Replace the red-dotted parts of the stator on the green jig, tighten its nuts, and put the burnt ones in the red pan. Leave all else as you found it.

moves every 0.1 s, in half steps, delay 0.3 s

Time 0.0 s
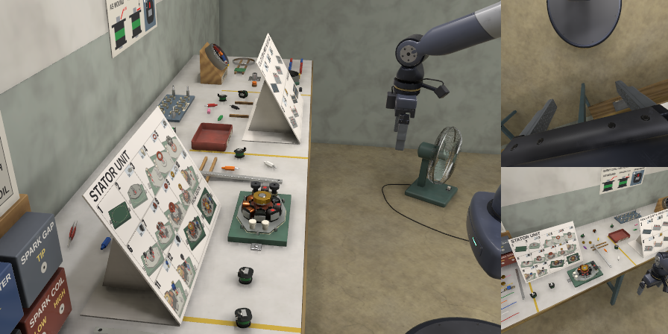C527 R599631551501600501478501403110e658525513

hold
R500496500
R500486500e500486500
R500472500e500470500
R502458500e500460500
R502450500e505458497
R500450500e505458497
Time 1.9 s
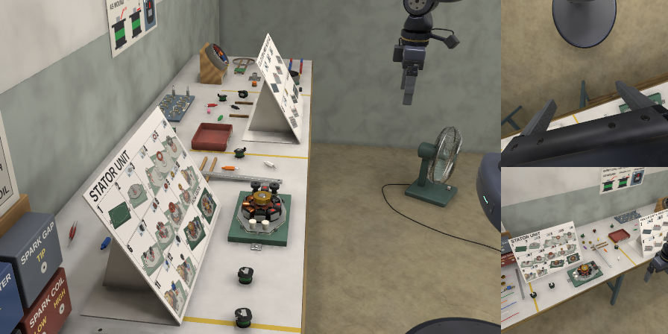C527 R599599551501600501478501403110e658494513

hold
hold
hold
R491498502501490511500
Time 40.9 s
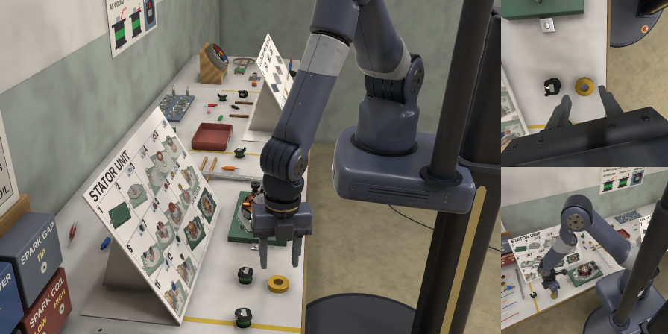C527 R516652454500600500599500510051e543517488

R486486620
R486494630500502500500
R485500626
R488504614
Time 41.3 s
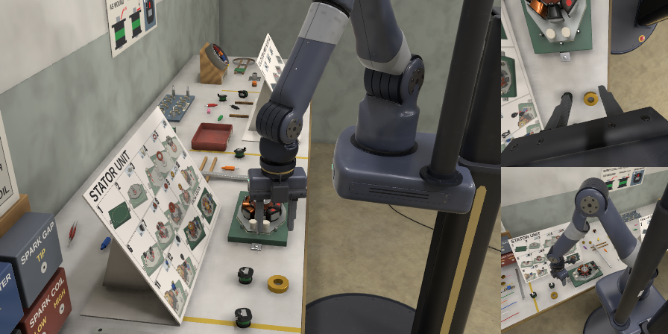C527 R514644478500600500599500510051e543509502

R489508602
R491516586
R492524572
R496530542
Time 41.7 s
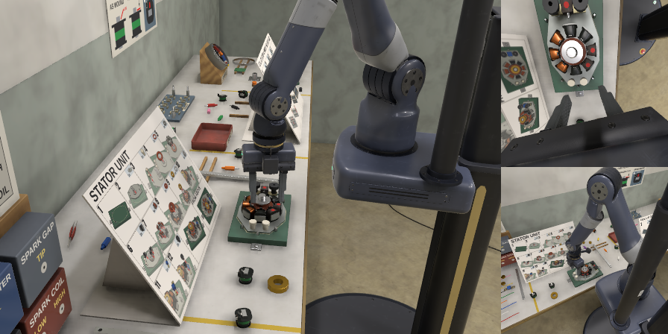C527 R511644502501600499600499510051e538506516

R498534516
R499534504
R500528502502500500484
R501516502
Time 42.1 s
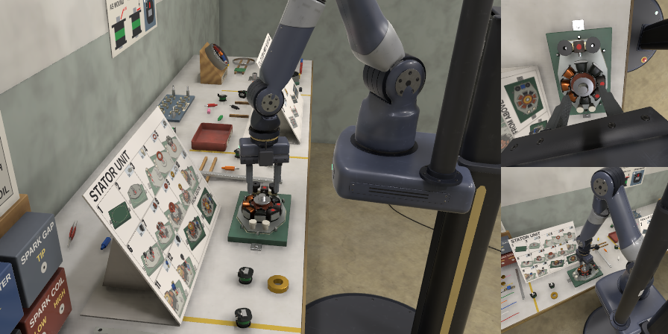C527 R510651512501600500600499510051e531510520

hold
hold
hold
hold
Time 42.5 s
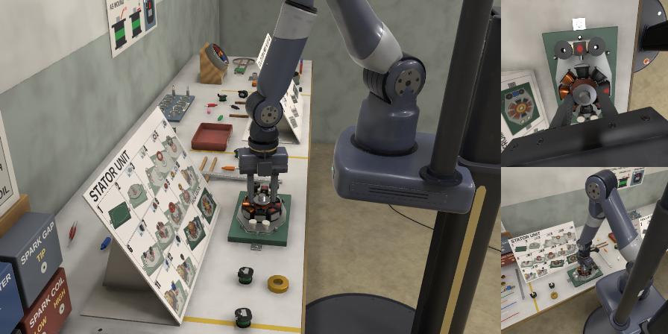C527 R510655513501600500600499510040e528513519

R502492500
R502484500
R502480500
R500480502
R500480500
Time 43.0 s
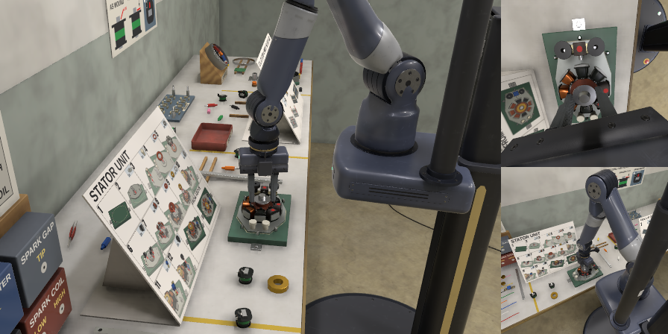C527 R510653512501600501600499510040e529512519

R499478496
R490474473
R478470447
R468480422
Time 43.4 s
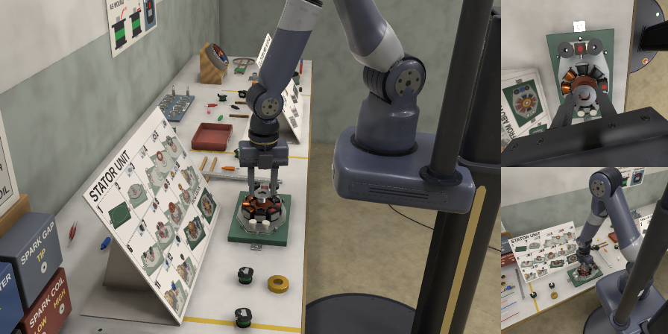C527 R509648511501600500600499510040e533509520

R460490403
R456500394
R455510390
R461530408
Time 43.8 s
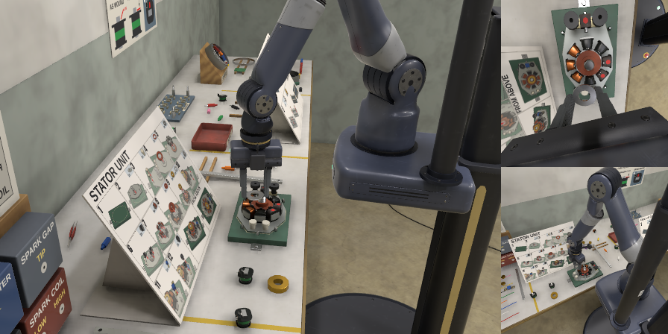C527 R503645496501600501600499510040e535510512

R471548433
R484568459
R493576480
R495566495
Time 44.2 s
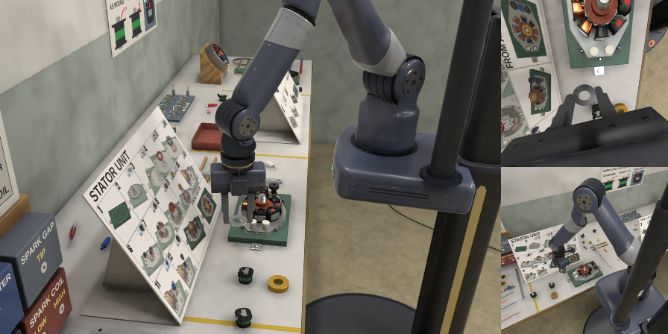C527 R494651476501600501600499510040e530519500

R500548500
R501532502
R501520502
R501510502
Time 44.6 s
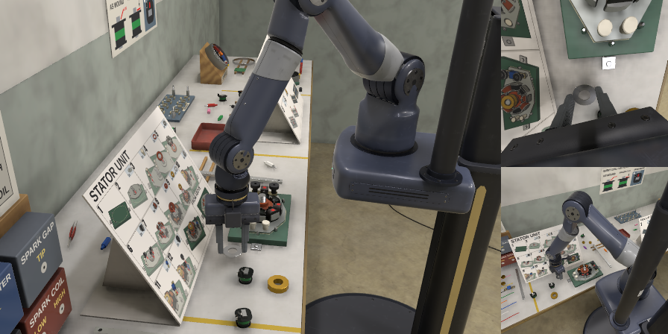C527 R493666473501600501600499510035e523530494

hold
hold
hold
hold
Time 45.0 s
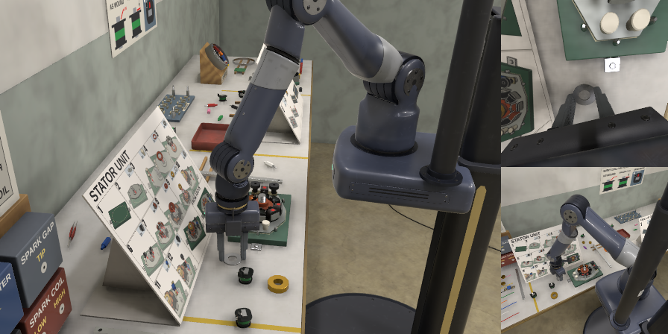C527 R493668473500600501600500510035e522532493

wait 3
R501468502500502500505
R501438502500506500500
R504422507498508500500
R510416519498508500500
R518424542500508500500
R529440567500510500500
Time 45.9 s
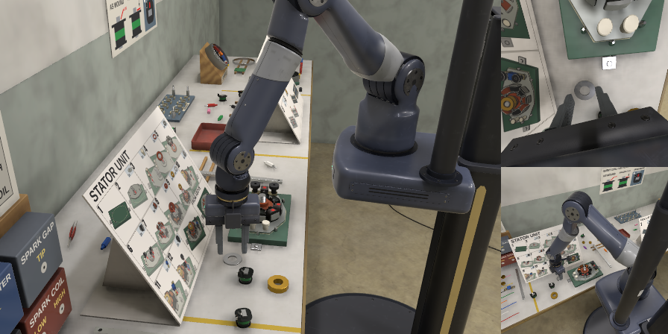C527 R493660473500600500600500507040e527524497

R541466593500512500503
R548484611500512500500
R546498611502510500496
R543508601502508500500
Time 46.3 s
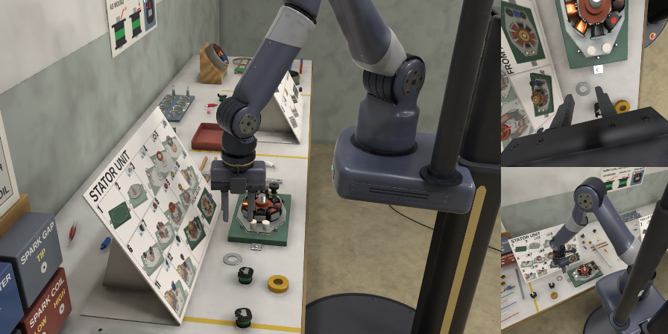C527 R499645487500600499600500498042e535511508

R533524581500508500500
R524534560500508500500
R513540532
R507538512502502499500
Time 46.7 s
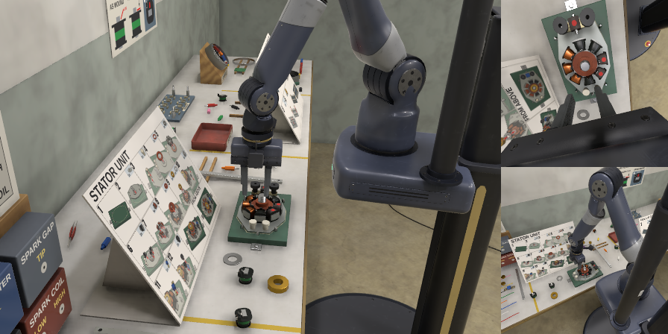C527 R508645507500600499600500492038e535508519

R501520502
hold
hold
hold
